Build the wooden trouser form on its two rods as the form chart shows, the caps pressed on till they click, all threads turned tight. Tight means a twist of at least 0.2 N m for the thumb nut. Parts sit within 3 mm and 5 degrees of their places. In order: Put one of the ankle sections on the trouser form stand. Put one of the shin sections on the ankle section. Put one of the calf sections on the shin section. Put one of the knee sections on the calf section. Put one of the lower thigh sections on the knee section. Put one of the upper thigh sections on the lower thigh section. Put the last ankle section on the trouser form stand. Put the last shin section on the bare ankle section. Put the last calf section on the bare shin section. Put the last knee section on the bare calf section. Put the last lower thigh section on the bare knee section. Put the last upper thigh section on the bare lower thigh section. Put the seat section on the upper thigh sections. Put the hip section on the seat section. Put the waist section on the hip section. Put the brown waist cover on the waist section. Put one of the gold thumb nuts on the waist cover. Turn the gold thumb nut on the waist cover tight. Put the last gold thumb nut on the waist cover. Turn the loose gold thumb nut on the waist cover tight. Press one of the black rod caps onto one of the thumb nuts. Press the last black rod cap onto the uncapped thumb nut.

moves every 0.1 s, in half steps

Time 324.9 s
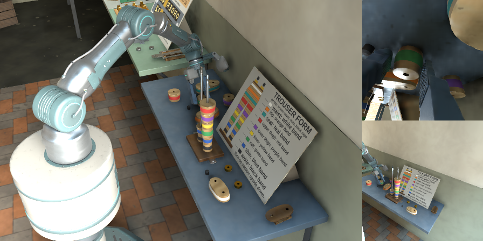C536 R521754626527584453590495543050e456645594

hold
hold
hold
hold
R498492496
R498468496500500500490
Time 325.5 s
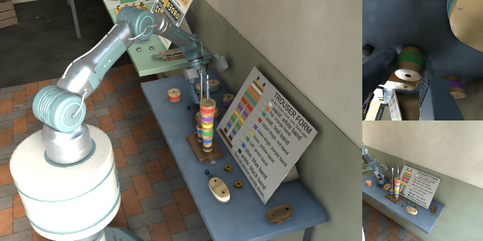C536 R521754626527584453590495543042e456645594

R498442496
R496418486
R496404471
R494396452
R494394437
